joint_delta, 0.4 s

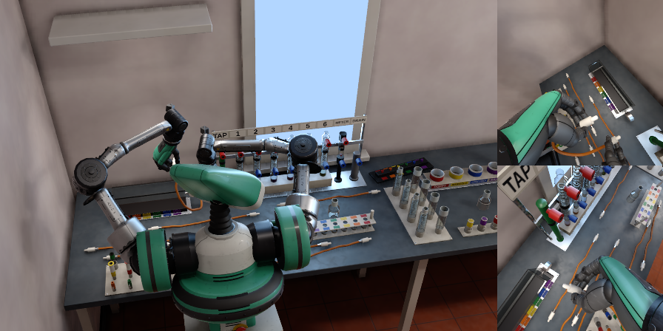R joints 127 23 -101 99 -80 82 -11, 516 34 215, 23 59 -77, 7 -80 -60, 10, tips 15 31 125, 25 55 126, 6 57 125, -10 43 56, -22 42 50. L joints 148 33 -108 98 -68 103 -28, 492 119 328, 17 -37 -91, -2 -93 37, 9, tips 14 -33 124, 25 -57 126, 5 -57 125, -10 -43 56, -22 -41 51. Torso joints 173. Base. Camera -1060 120 1520, 77 -13 -62, -18 -98 -2

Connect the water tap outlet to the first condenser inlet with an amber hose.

R500499500499500500500491t503517495i497488495m499493497r500500500l500500500 L500501500501500500500491t503478492i497512496m500509495r500500500l500500500 B500403495
